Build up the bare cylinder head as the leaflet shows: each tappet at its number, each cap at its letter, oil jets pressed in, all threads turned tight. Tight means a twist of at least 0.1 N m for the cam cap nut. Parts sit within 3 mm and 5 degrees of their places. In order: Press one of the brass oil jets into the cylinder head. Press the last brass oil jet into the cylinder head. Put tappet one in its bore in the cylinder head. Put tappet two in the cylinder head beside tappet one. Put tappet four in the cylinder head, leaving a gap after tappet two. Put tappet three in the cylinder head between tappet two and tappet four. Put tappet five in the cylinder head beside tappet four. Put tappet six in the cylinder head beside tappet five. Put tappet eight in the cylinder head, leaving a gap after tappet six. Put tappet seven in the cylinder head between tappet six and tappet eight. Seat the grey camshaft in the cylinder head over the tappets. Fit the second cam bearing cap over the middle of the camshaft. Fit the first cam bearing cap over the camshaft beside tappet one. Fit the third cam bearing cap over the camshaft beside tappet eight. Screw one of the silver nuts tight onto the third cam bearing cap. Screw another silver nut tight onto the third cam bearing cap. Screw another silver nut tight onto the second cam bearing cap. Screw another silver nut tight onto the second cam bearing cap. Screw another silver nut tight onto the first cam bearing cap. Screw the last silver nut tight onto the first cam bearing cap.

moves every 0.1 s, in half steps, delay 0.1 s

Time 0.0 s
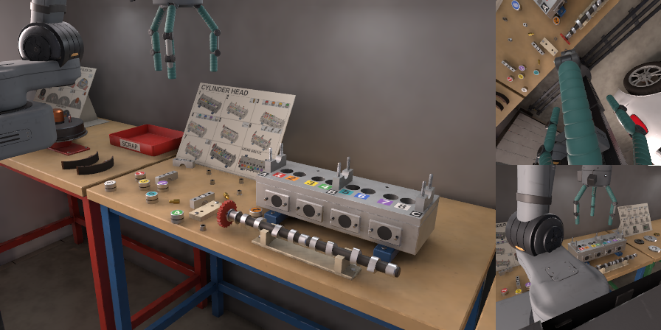C519 R468530488500600501580501441128e411446496

hold
B500497500
B500488500
B500475500
B500462500
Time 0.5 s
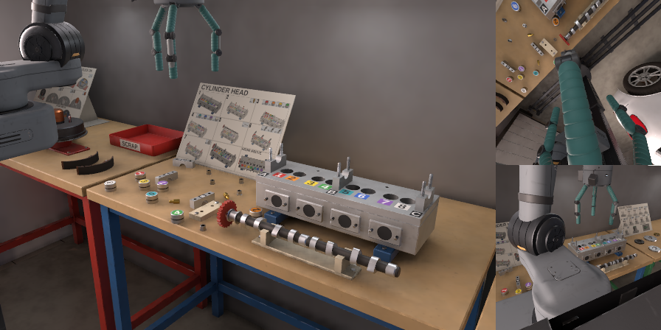C519 R470530487500600501580500441128e412446495

B500452500
B500445501
B500440501
B500436500
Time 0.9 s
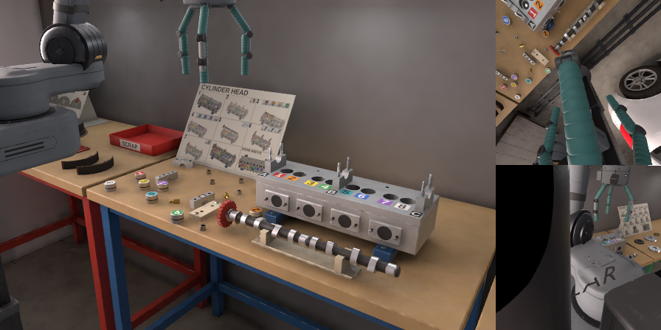C519 R488530474500600501580501441128e428446483

B501436500
B501438501
B499443501
B499450500
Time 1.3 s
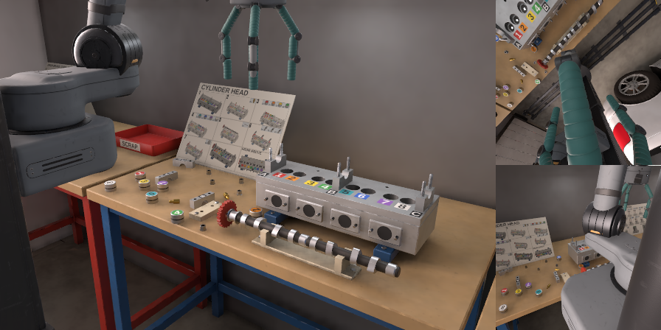C519 R510530458499600501581501441128e450446467

B501458500
B501469500
B500482500
B499493500
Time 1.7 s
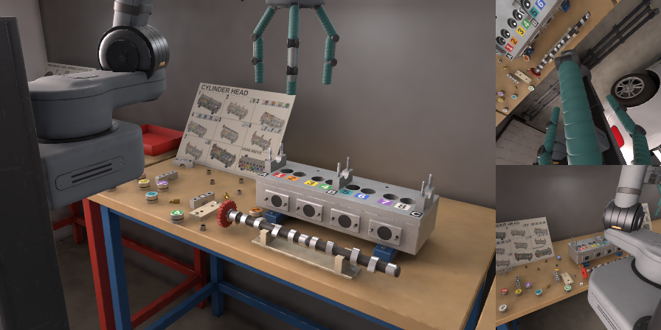C519 R524530448499600501581501441128e465446456

hold
hold
hold
hold
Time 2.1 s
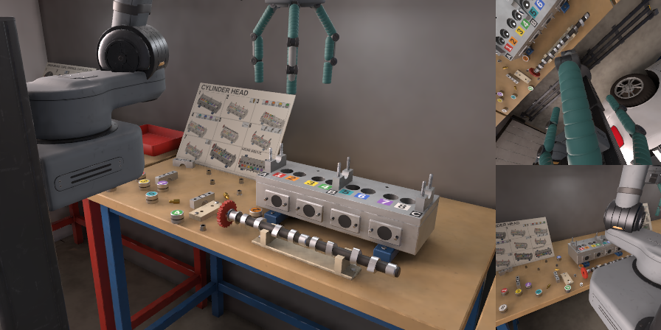C519 R523530448500600501581501441128e466446455

hold
hold
hold
hold
